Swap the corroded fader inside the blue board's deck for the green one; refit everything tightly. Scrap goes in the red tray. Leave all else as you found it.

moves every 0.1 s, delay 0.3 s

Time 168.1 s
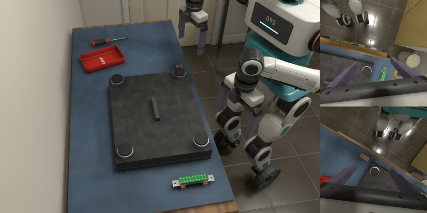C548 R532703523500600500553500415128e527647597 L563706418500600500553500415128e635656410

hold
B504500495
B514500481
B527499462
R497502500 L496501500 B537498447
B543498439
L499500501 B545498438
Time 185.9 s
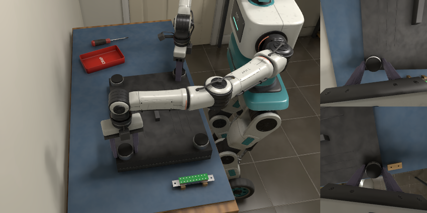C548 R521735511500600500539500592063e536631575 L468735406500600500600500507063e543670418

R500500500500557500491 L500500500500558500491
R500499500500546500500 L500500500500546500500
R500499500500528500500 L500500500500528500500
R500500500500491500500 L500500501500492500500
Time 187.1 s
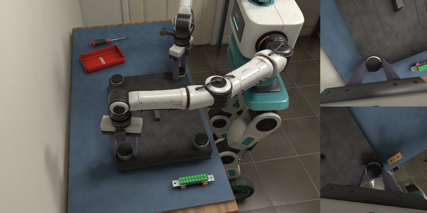C548 R521735511500600500532500595058e535632576 L468735406500600500599500514057e542670418

R500500500500440500500 L500500500500440500500
R500500500500441500500 L500500500500440500500
R500500500501441500500 L500500500500440500500
R500500500501440500500e494513504 L500500500500440500500
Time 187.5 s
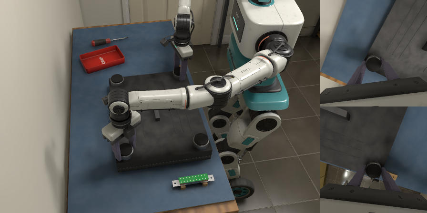C548 R521735511500600500445500584058e531639581 L468735406500600500551500586057e542670418

R500500500500440500500 L500500500500440500500
R500500500500440500500 L500500500500440501500
R500500500500440500500 L500500500500440501500
R500500500500440500500e497509502 L500500500500440500500
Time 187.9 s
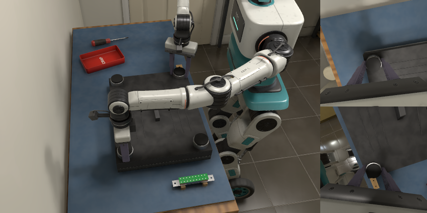C548 R521735511500600500401500510058e528645583 L468735406500600500464500593057e542670419

R500500500500440500500 L500500500501440500500e500496501
R500500500500440500500 L500500500500440500500
R500500500500440500500 L500500500500440500500
R500500500500440500500 L500500500500440500500
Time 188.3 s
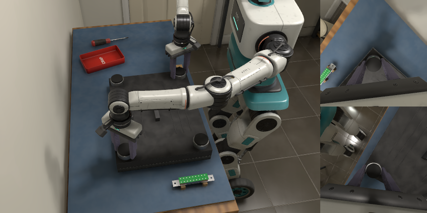C548 R521735511500600500430500429058e526650584 L468735406500600500405500530057e542669418

R500500500500440500500 L500500500500440500500
R501500500500440500500 L500500500500440500500
R501500500500443500510e499505501 L500500500500443500510
R500500500500454500505 L500500500500454500506
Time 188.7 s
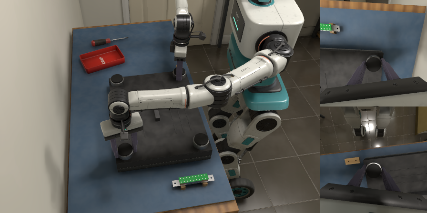C548 R521735511500600500512500401058e525655585 L468735406500600500417500444057e542669418

R500500500500468500500 L500500500500468500500
R500501500500483500500 L500500500500483500500
hold
R500500500
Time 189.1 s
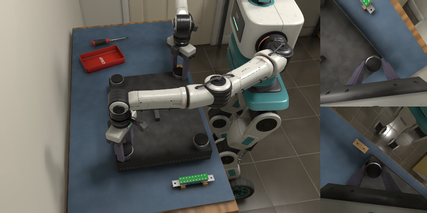C548 R521735511500600500572500431063e524658586 L468735406500600500471500404057e542669418

hold
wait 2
R500500500500525500500 L500500500500525500500
R500500500500550500500 L500500500500550500500
R500500500500559500500 L500500500500559500500
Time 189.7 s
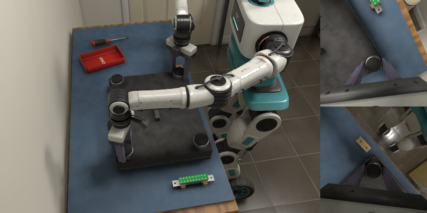C548 R521735511500600500576500435063e524658586 L468735406500600500476500403063e542669418

R501500500500560500500e503488498 L500500500500560500500
R501500500500560500500 L500500500500560500500
R500500499500560500500 L500500500500560500500
R500500500500560500500 L500500500500560500500
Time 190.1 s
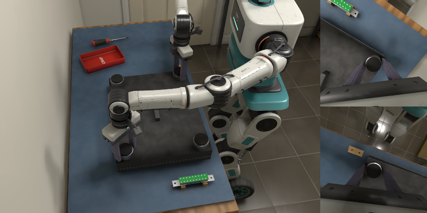C548 R521735511500600500516500401063e525655585 L468735406500600500419500441063e542669418

R499500500500560500500 L500500500500560500500
R500500500500560500500e504487498 L500500500500560500500
R500499500499560500500 L500500500500560501500
R500500500500560500500 L500500500500560501500
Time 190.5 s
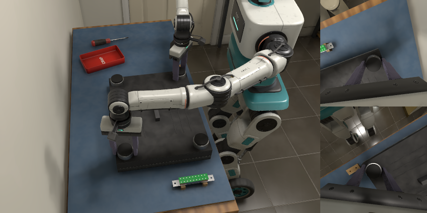C548 R521735511500600501433500426063e526651584 L468735406500600500404500527063e542670419

R500500500500560500500 L500500499500559500500
R500500500500559500500 L500500500500559500500
R500500501500559500500e507484494 L500500500500560500500
R500500500500560500500 L500500500500560500500
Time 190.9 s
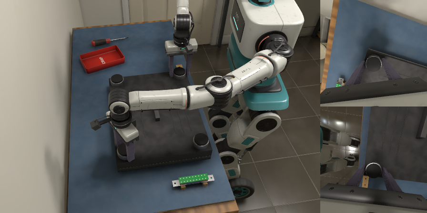C548 R521735511500600500400500507063e528645583 L468735406500600500461500592063e542670418

R500500499500560500500 L500500500500560500500
R500500500500560500500 L500500500500560500500
R500500500500560501500 L500500500500560500500
R500500500500560500500e512482489 L500500500500560500500
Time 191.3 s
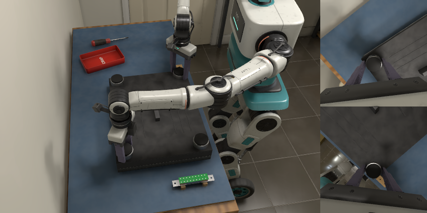C548 R521735511500600500443500582063e531639580 L468735406500600500547500588063e542670418

R500500500500557500485 L500500500500558500485
R500499500500546500500 L500500500500546500500
R501500500500528500500 L500500500500528500500
R500500500500491500500 L500500500500492500500
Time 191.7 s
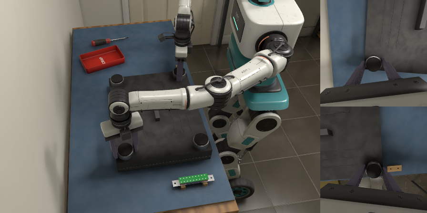C548 R521735511500600500529500596063e536632576 L468735406500600500598500518063e542670418

R500500500501458500500 L500500500500458500500
R500500500500443500500 L500500500500443500500
R500500500500440500500 L500500500500440500500
R500500500501439500500 L500500500500440500500e500497500
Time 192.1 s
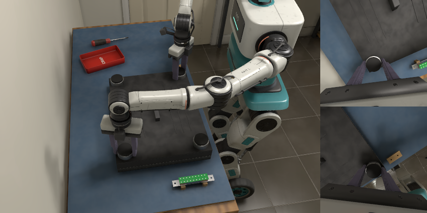C548 R521735511500600500542500591057e535632576 L468735406500600500600500503057e542670418

R500500500501440500500 L500500500500440500500
R500500500501440500500 L500500500500440500500
R500500500500440500500 L500500500500440500500
R500500500500440500500e495512504 L500500500500440500500
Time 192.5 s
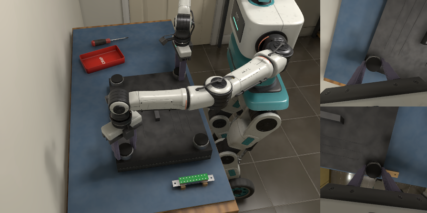C548 R521735511500600500456500590057e531639581 L468735406500600500561500580057e543670418

R500500500500440500500 L500500500500440500500
R500500500500440500500 L500500500500440500500
R500500500500440500500 L500500500500440500500
R500500499500440500500 L500500500500440500500
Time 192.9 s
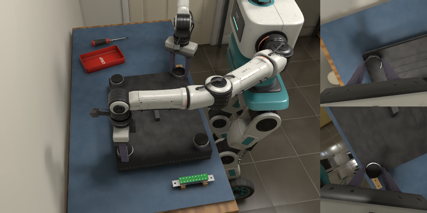C548 R521735511500600500402500521057e528646583 L468735406500600500476500597057e542670418

R500500499500440500500e497509501 L500500500500440500500
R500500500500440500500 L500500500500440500500
R500500500500440500500 L500500500500440500500
R501500500500441500500 L500500500500440500500
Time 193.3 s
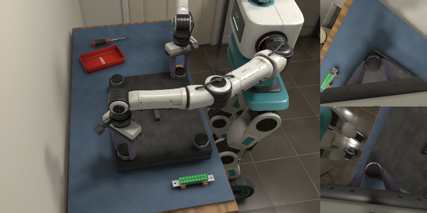C548 R521735511500600500422500437057e526651584 L468735406500600500409500541057e542670418

R500500500500441500500 L500500500500440500500e502496500
R500500500500440500500 L500500500500440500500
R500500500500442500500 L500500500500442500500
R500500500500454500500 L500500500500454500500
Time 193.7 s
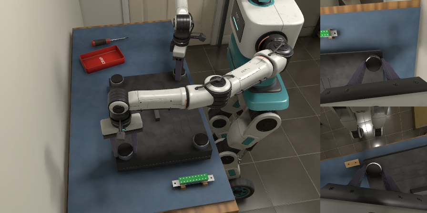C548 R521735511500600500500500400057e525656585 L468735406500600500411500454057e542669418

R500500500500468500500e500501500 L500500500500468500500
R500499500500483500500 L500499500500483500500
R500498500 L500497500
R500497500
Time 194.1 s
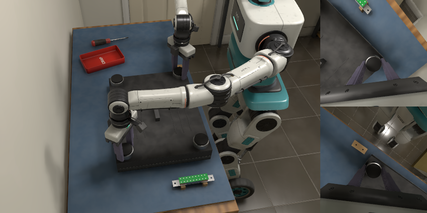C548 R521735511500600500569500428057e524658586 L468735406500600500467500406057e542669419

hold
hold
R500500500
R500499500 L500499500
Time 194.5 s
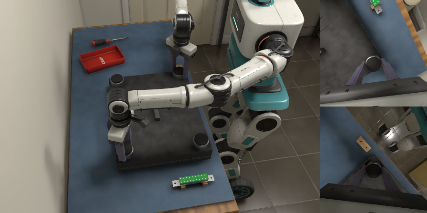C548 R521734511500600500576500435057e524658586 L468734406500600500476500403057e542669419

R500494500 L500493500
R499487501500502500500 L501487499500502500500
R495484507500512500500 L507484494500511500500
R490485515500524500500 L514485486500522500500
R483491523500538500500 L522491478500536500500
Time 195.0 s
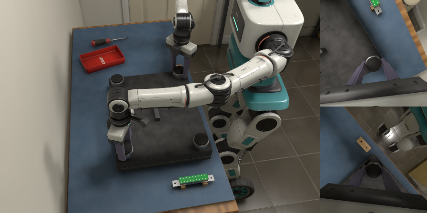C548 R521732511500600500575500434057e524656586 L468732406500600500474500403057e542667419

R478499529500548500500 L528499472500546500500
R476504532500553500500e504494525 L530503470501551500500
R476504532501554500500 L530504470501552500500
R477505530501554500500 L529505471500552500500
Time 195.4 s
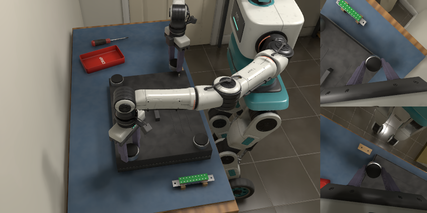C548 R514728521500600500531500405057e525654595 L477728397500600500431500427057e551666409

R479509527500554500500 L527509472499552500500
R484517520500554501500 L520517480500552500500
R490525513500553501500e501503506 L513526488500552499500
R495532506500549500500e498506498 L505533494499547500500
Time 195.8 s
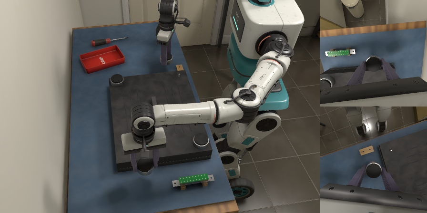C548 R504731534500600500452500412057e527653604 L489731384500600500400500497057e563668400

R499534502500542500500 L501536498500540500500
R501532500500528500500 L500531499500526500500
R501525500500514501500 L500524500500513500500
R500514500500506501500 L500513500
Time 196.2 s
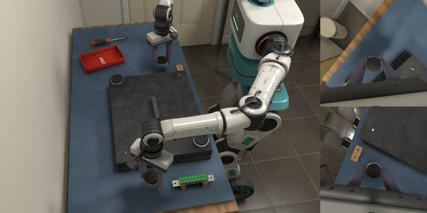C548 R501744537500600500406500466057e527656605 L493744381500600500421500562057e565673399

R500505500500502500517 L500505500500501500517
R500501500 L500501500
hold
hold
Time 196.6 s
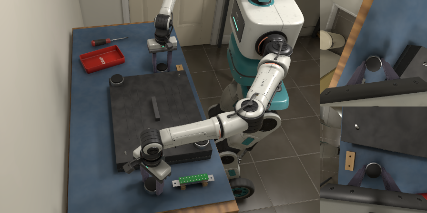C548 R501751537500600500402500479057e526659604 L493751381500600500429500570057e565675399

hold
hold
hold
hold
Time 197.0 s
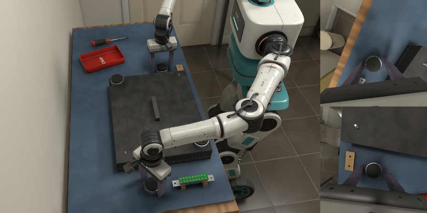C548 R501751537500600500402500479074e526659604 L493751381500600500429500570074e565675399

R500484500 L500483500
R500467500500503500500 L500466500500504501500
R500458500499521500500e503489504 L501453501500522501500e502482499
R500458500500541500500e508473502 L501450502500542500510e500480501
R497461502500551500500e511464498 L500455510500552499500
R494464504500553500510 L502465520500555499500
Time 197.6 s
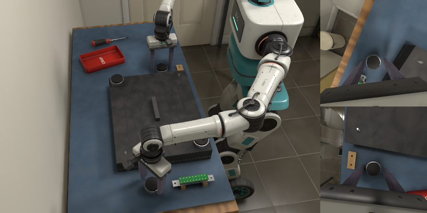C548 R501742537500600500401500485074e527655606 L493741381499600500434500575074e566671398

R486474510500554500500 L503479535500556500500
R477483515500554500500 L503489546500555500500
R471490520500554500500 L503494552500555499500
R467494522500554500500 L503495554500556499500
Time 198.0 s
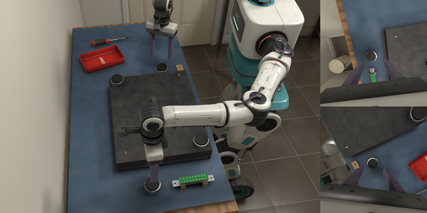C548 R499725538500600500417500556074e531643605 L493724387500600500505500600084e568666398

R466495523500554500500 L505496554501556500500
R466495523500554500500e500497494 L505496554501555500500e494496503
R466495523501554500500 L504496554501555499500e490495506
R466495523501553501500 L503495554501555499500e485494509
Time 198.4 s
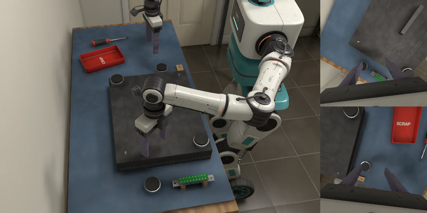C548 R486721547500600500485500599084e532641606 L495721410500600499578501563084e568666398

R466496523500553501500 L504496553501555499500
R466495523500554501500 L504496553500555500500
R467495522500553500500e491515486 L504495553500554500500
R468496521500550500500e490519483 L504496550501551499500
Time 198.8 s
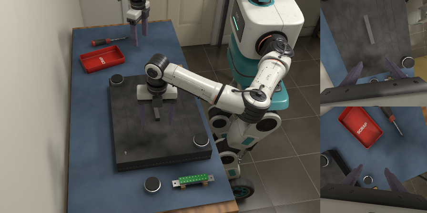C548 R472719557500600500561500579084e531642602 L497719433500600500599500484084e562663401

R475497517501539501500e491516483 L503497538501540499500
R484497511501526501500e495510487 L502498524501526500500
R492498505501512501500 L501499511501512500500
hold
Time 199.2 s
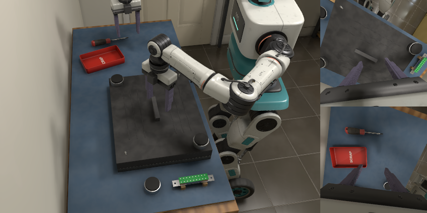C548 R458717567501600499599499514084e527649595 L498717455500600500559500419084e554662407

R499500500500500500500 L500500500500500500500
hold
hold
B500500501
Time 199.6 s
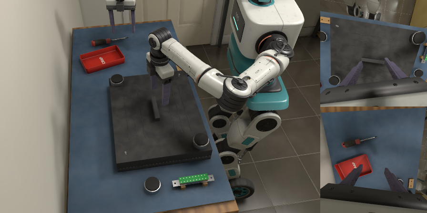C548 R455717569500600500600500498084e526650592 L499717459500600500545500411084e553662408

B500500509
B500500523
B500500539
R500499498 L501500498 B500500552
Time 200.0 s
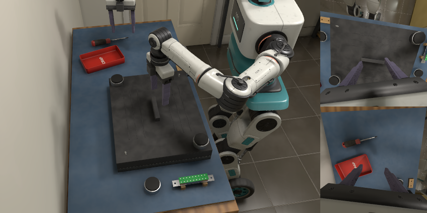C548 R455716568500600500600500498084e526650592 L499716459500600500545500411084e554662408

R500500498 B500500562
R500500498 B500500568
B500500569
B500500566
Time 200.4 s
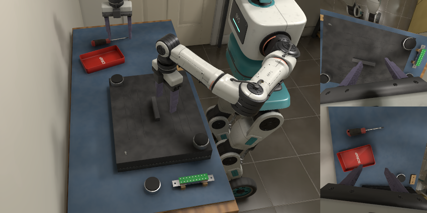C548 R451716547500600500599500511084e517651577 L509716444500600500556500417084e572662400

L500500500 B500500559
B500500549
R499500501 B500500535
R499500502 L499500501 B500500519
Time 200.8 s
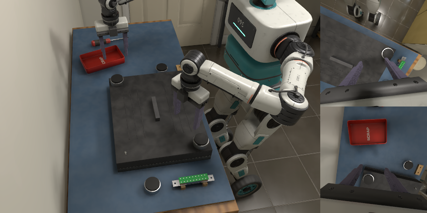C548 R450716513500600500595500531084e509651557 L528716425500600500572500430084e599662394

hold
R499500502
L499500501
L500500500
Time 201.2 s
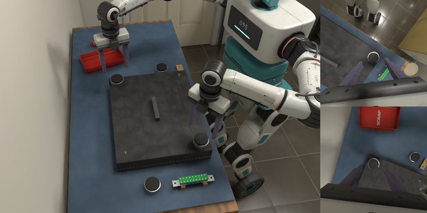C548 R452716499500600501592500540084e507651550 L538716417500600500578500437084e608662394

hold
hold
hold
R500504500500512500500 L500504500500513500500
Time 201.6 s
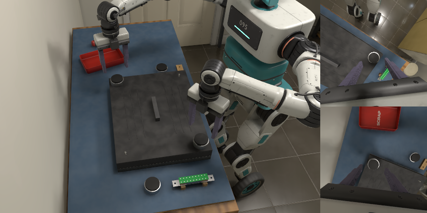C548 R452716499500600500592500539084e507651550 L537716418500600500578500437084e607662394

R500509500500525500500 L500509500500527500500
R500514500500535500500e496507503 L500513500500537500500
R500515500500541500500 L500515499500542500500
R500514499500538500500 L500514499500539500500
R500510499500529500500 L501511500500531500500
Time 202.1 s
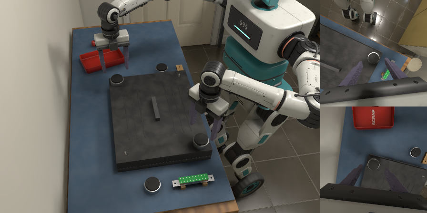C548 R452719499500600500599500516084e507652551 L537719418500600500559500419084e607664393

R500506500500517500500 L500505500500518500500
R500502500 L500502500500507500500
R500500500500501500500
hold
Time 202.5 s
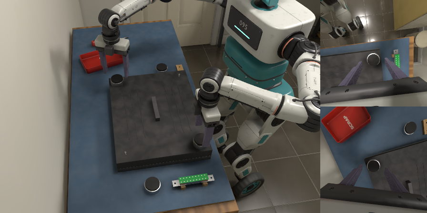C548 R452724499500600500594500467084e506653551 L537724417500600500511500401084e608667393

hold
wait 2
R500512500500502500500 L500511501500508500500
R500523500500504500500 L500523501500514500500
R500528501 L500527500500510500500
